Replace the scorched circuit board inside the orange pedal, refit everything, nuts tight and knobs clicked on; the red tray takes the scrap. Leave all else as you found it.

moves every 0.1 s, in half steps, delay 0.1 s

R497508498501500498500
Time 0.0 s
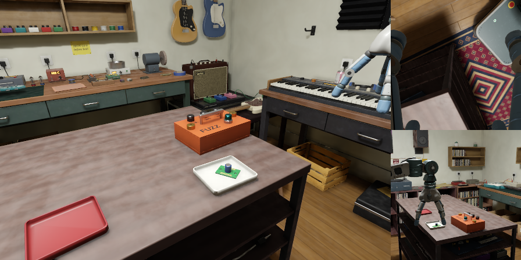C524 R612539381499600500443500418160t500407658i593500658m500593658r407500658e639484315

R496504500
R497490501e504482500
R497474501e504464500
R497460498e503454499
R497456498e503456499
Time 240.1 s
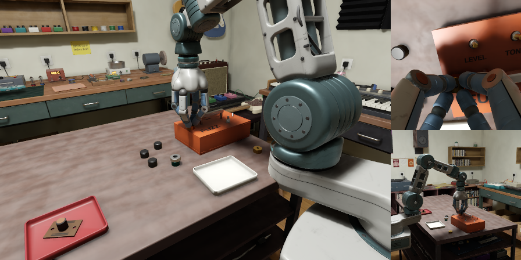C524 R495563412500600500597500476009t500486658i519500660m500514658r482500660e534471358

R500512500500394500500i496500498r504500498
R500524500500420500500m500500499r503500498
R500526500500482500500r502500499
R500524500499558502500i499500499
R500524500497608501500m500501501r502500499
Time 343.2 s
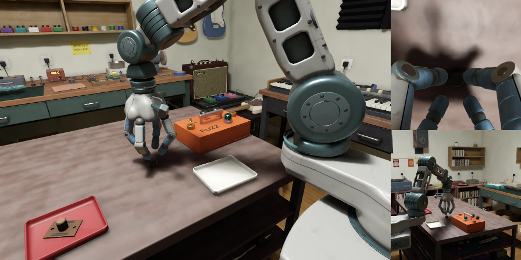C524 R469574383500600500401500517037t500472657i528500658m500528657r472500657e528475359

R500536500
R500522500
hold
hold
hold
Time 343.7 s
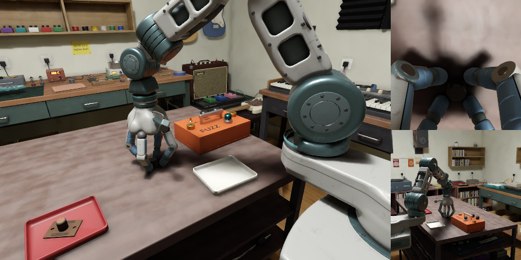C524 R469582383500600500401500517038t500471657i528500658m500528657r472500657e525477360

Rt500504500i495500500m500495500r505500500
hold
Rt500504500i495500500m500495500
Rt500504500i495500500m500495500r505500500
Rt500504500i495500500m500495500r505500500
Rt500504500i495500500m500495500r505500500
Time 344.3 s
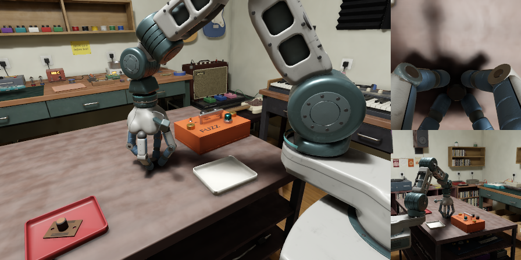C524 R469581383500600500401500517027t500476657i522500658m500523657r477500657e525477360

Rt500504501i500500499m500500499r500500499
Rt500502500i494500498m500495498r505500498
Rt500507496i485500493m500486493r514500493
Rt500512493i478500489m500478489r522500489
Rt500513492i476500486m500477487r523500487
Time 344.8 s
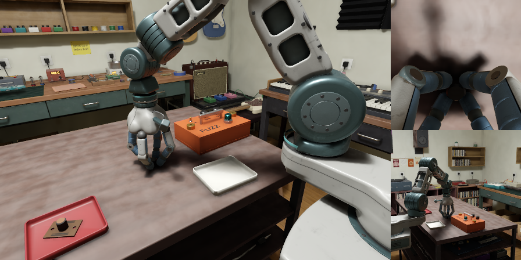C524 R469581383500600500401500517021t500480657i520500658m500520657r480500657e525477360

Rt500512493i477500487
Rr522500488
hold
hold
R500476500
R500446500
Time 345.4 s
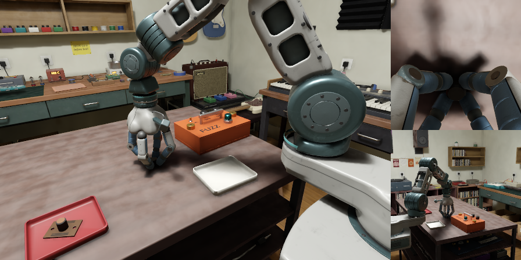C524 R469581383500600500401500517020t500481656i519500657m500520657r481500657e525477360

R505414508
R511400521
R527408549
R542428574
R553458594
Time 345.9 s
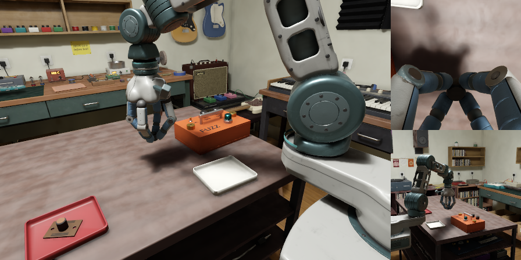C524 R472561387499600500401499516020t500481656i519500657m500520657r481500657e534472358

R558484602
R561500606
R561502606
R559504605
R553510594
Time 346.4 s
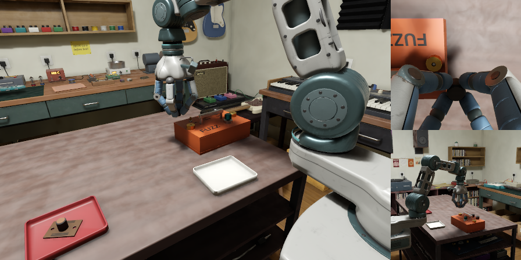C524 R487555413500600500401500517020t500481656i519500657m500520657r481500657e541473369

R537526564
R518538529
R503528506
R500512500
hold
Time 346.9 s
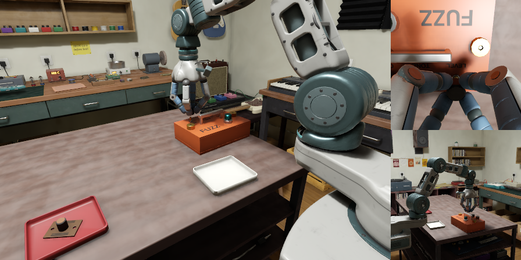C524 R495560427500600500401500517020t500481656i519500657m500520657r481500657e542476377

hold
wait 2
R499504502
R499508502
R499510502
R500512500t500511495i477501487r522501488
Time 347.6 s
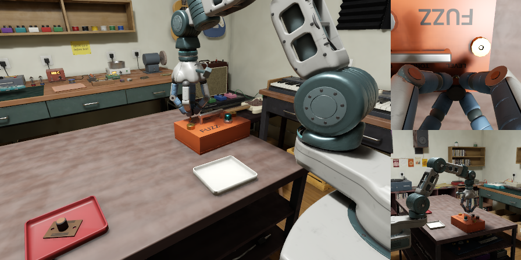C524 R495561428500600500401500517020t500481656i519500657m500520657r481500657e542476377

R500514500i477501487r522501488
R500514500i477501487r522501488
R500512500i477501487r522501488
R500512500i477501487r522501488
R500514500i477501487r522501488
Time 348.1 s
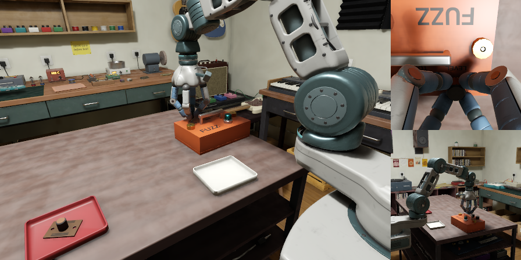C524 R495564428500600500401500517020t500481656i519500657m500519657r481500657e542477378

Ri477501487r522501488
R500506500i477501487r522501488
Ri477501487r522501488
Ri477501487r522501488
Ri477501487r522501488
Rt500508496i482501491m500483491r517501491
Rt500503499i494500498m500494498r506500498
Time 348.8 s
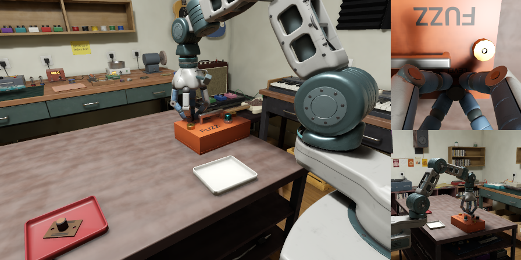C524 R495565428500600500401500517020t500481656i519500657m500519657r481500657e541477378

Rt500499500i501500500m500501500r499500500
Rt500497500i503500500m500503500r497500500
hold
hold
Rt500501500
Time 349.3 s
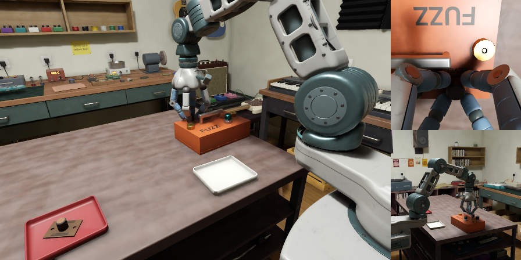C524 R495565428500600500401500517026t500478656i522500658m500522657r478500657e541477378

R500500500t500499501i502500500m500502500r498500500
R500496500t500498501
R500480500i502500500
R501466498m500501500r499500500
R501472498
Rt500499500
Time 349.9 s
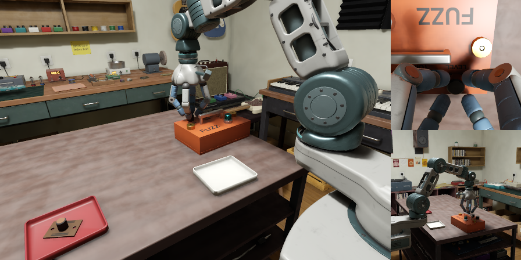C524 R495561428500600500401500517030t500476657i525500658m500525657r476500657e542476377

hold
hold
hold
Rt500504500i494500500m500495500r504500500
R500504500
R500506500t500504500i494500499r504500500
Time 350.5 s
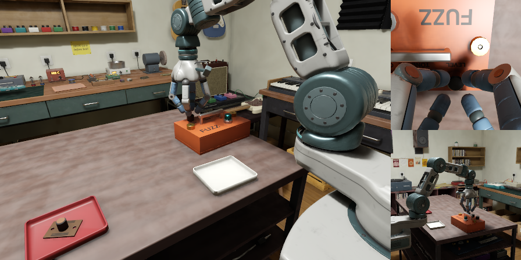C524 R495560427500600500401500517027t500477657i522500658m500523657r477500657e542476377

Rt500504500i494500499m500495500r504500500
R500504500t500504500i495500500m500495500r504500500
R500504500t500504500i496500500m500495500r504500500
Rt500504500i496500500m500495500r504500500
R500506500t500504500i495500500m500495500r504500500
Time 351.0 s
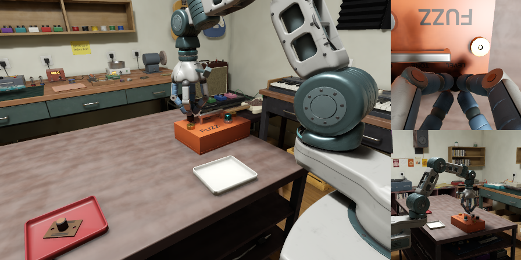C524 R495560427500600500401500517015t500483657i515500657m500516657r482500657e542476377

R500510500t500505500i495500500m500495500r505500500
R502516501t500505500i495500500m500495500r505500500
R502518501t500505500i495500500m500494500r505500500
R502524501t500500499i499500500m500494500r505500500
R501532503t500500499m500494499r506500499
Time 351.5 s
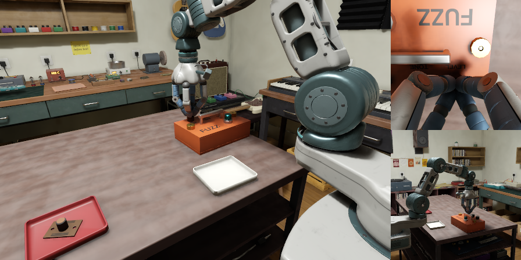C524 R495562427499600500401499517005t500487659i511500659m500512659r487500658e542476377

R501540503499500497500t500505498i494500497m500494496r505500497
R500542500t500506498i492500496m500492495r506500496
hold
R502532501i492500497m500492496
R502520501
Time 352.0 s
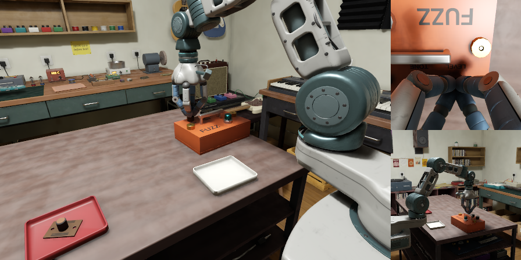C524 R495562427499600501401499516005t500487658i512500658m500511659r488500658e542477377

R502506501
R502496501
R502494501
hold
hold
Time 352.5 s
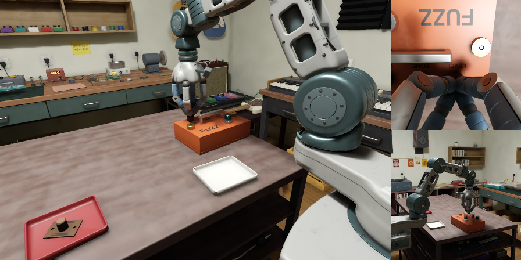C524 R495561428500600500401500517003t500489658i511500658m500511658r488500658e542477377

hold
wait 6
R500506500
R500512500i494500497
R500516500m500493497
R500520500
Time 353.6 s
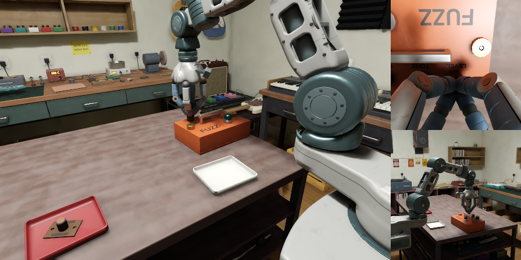C524 R495561427500600500401500516003t500489658i511500658m500511658r488500658e542476377

R500528500
R500538500498500499500
R500546500
R499550502i493500497
hold
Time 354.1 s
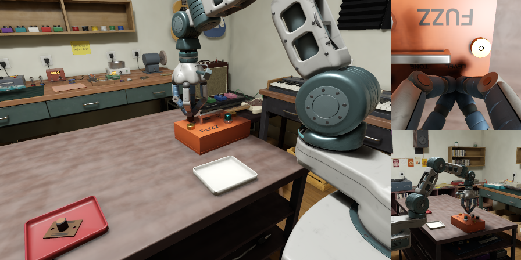C524 R495562427499600501401499516003t500489657i511500658m500511658r488500657e542476377

R499536502
R499522502
R500508500
R502498501
R502496501
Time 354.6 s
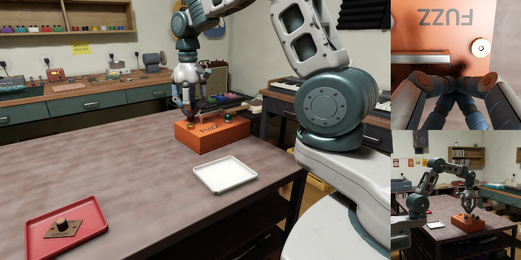C524 R495561427500600500401500516003t500489657i511500658m500511658r488500657e542477377

R500496500
hold
hold
hold
R513496510
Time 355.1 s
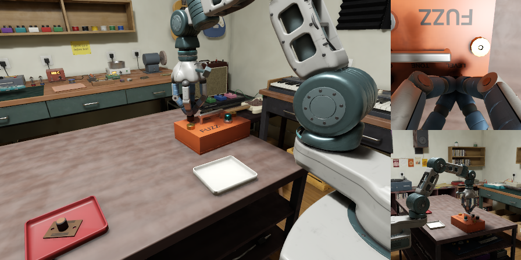C524 R495560427500600500401500516003t500489657i511500658m500511659r488500657e542476377

R527490521
R544492531
R550500534
R541510529
R527518521
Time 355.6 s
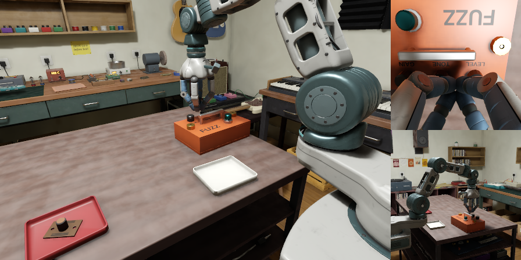C524 R502559433500600500401500516003t500489657i511500658m500511659r488500657e546476379

R513520510
R505520503i494500497
R500520500
R500528500i493500497
R500534500
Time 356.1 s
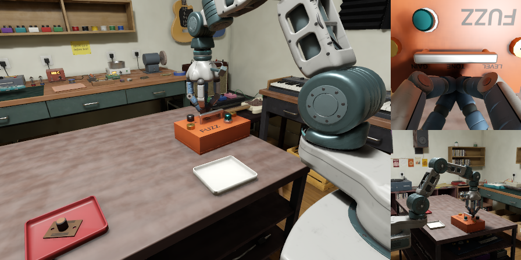C524 R506561436500600500401500516003t500489657i511500658m500511659r488500657e547477380

R500540500
R500544500
hold
R499534502
R499522502
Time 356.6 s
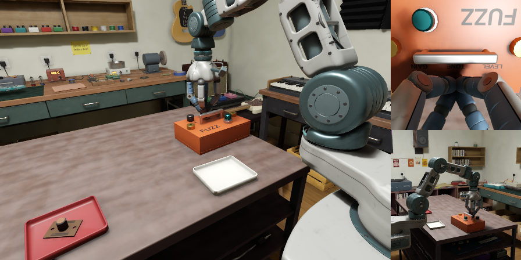C524 R506561435499600501401499516003t500489657i511500658m500511659r488500657e547477381

R500508500
R500498500
R500496500
hold
R500500500
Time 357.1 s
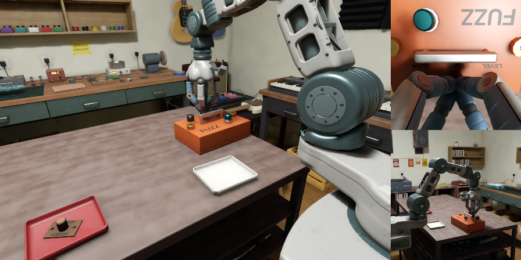C524 R506561436500600500401501516003t500489657i511500658m500511659r488500657e547477380

hold
hold
R513496510
R525490520
R543492530
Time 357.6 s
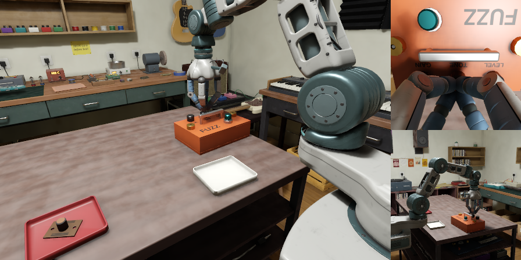C524 R508560437500600500401500517003t500489658i511500658m500511659r488500657e548476380

R550500534
R543510530
R527518521
R511520509
R503520502
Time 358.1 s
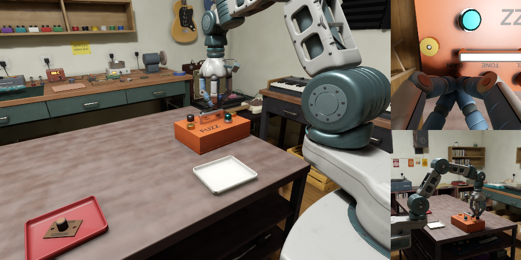C524 R517561444500600500401500516003t500489658i511500658m500511659r488500657e553477384

R500520500i494500496
R500528500500500500500
R499534502
R499540502i493500497
R499544502
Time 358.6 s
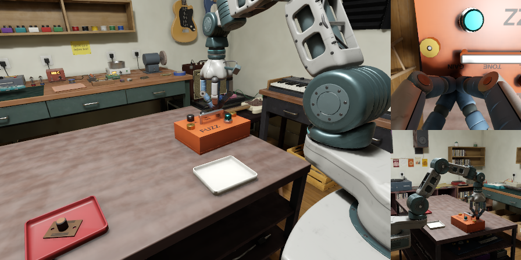C524 R517562444499600501401499516003t500489657i511500658m500511658r488500657e553477384

hold
R499534502
R499520502
R499508502
R499498502
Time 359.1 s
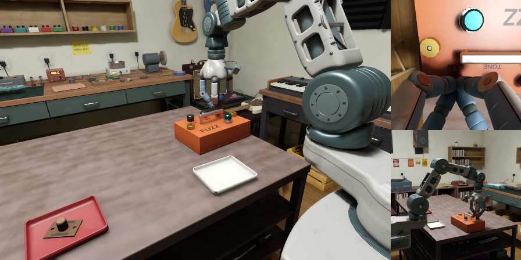C524 R517561444500600500401500516003t500489657i511500658m500511658r488500657e553477384

R500496500
R500496500
Rt500505500i495500499m500495499r505500500
hold
Rr506500499
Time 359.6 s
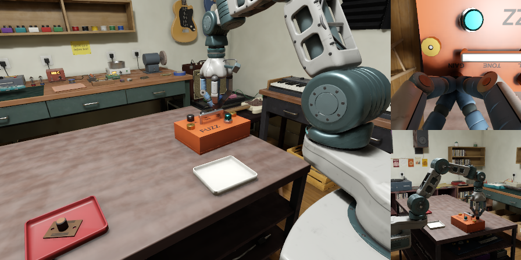C524 R517561444500600500401500516003t500489659i511500659m500511659r488500659e553477384

R501494494t500506497i491500496m500490495r507500496
R506480485t500507497i490500496m500489495r509500496
R515476467
R524488447i490500495r508500496
R529498431m500490495
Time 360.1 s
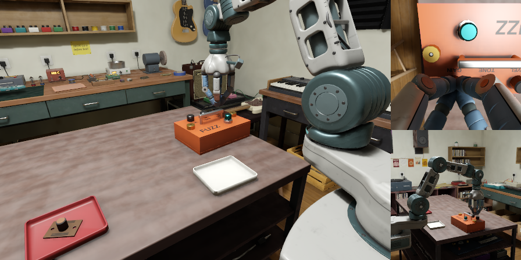C524 R519557440500600500401500516002t500490659i511500660m500510660r489500659e555475380

R532502426i491500495m500491495
R526508436
R518518457t500506496
R510524476
R505522491
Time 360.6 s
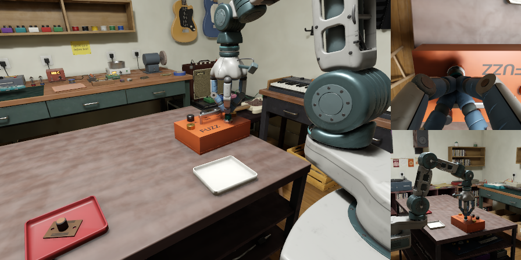C524 R525558424500600501401500516002t500490659i511500659m500510660r489500659e563469368

R501520498
R500526500m500490495
R500532500
R500538500
R499542502
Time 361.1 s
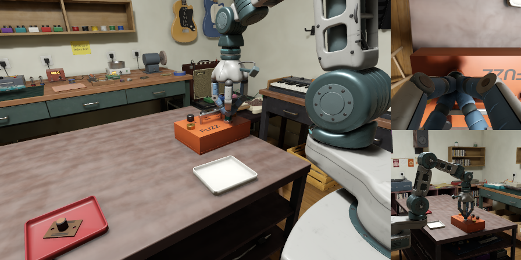C524 R526560423500600501401499516002t500489658i511500659m500510659r489500659e563468367

R499544502t500507497i490500496m500489495r508500496
R499538502
R500528500
R500514500
R500502500
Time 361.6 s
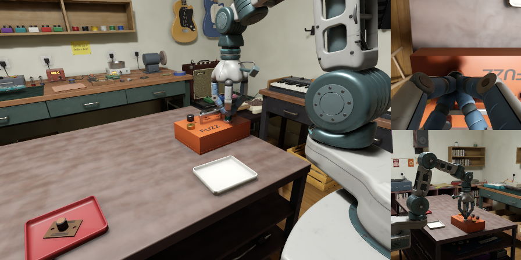C524 R526560423500600500401500516002t500489658i511500659m500510659r489500659e563469368

R500496500
Rt500507497m500490495
hold
hold
R500480500i491500495m500491495
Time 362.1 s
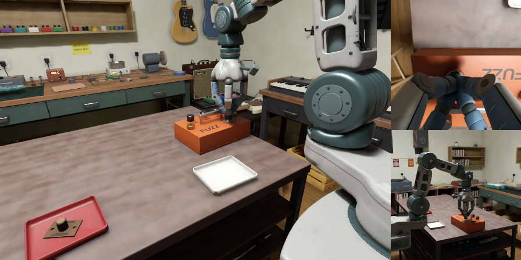C524 R526559423500600500401500516002t500490659i511500659m500510660r489500659e563469367

R504456493t500497499i501500498m500501498r498500499
R516446470t500480500i520500499m500520499r480500500
R528452445t500470500i526500498m500526498r473500499
R538462427t500477499i529500499m500529499r471500499
R540470424t500484499
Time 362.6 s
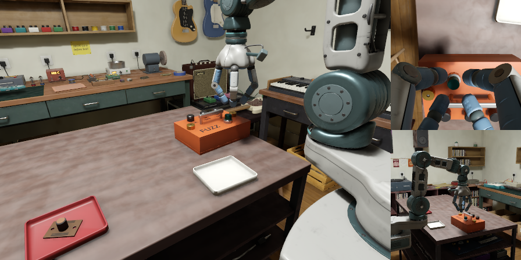C524 R530548415500600501401500516044t500466659i530500658m500530658r469500659e569467359

R532480438
R522488455
R512498477i502500500
R503502490
Rm500501500
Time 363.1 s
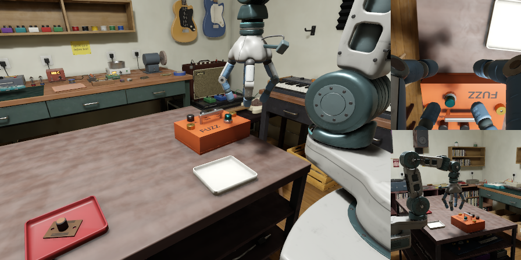C524 R536544403500600501401500516069t500456658i544500658m500544658r455500658e578467346

R500502500
hold
hold
hold
hold
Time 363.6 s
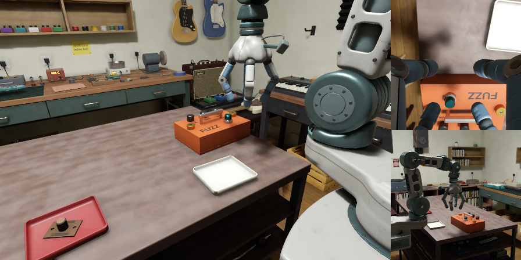C524 R536544403500600500401500516070t500456658i544500658m500545658r455500658e578467346

hold
hold
hold
hold
hold
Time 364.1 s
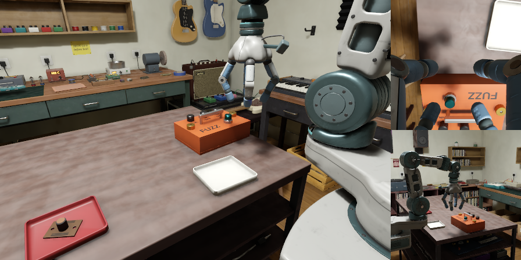C524 R536544403500600500401500516070t500456658i544500658m500545658r455500658e578467346

done
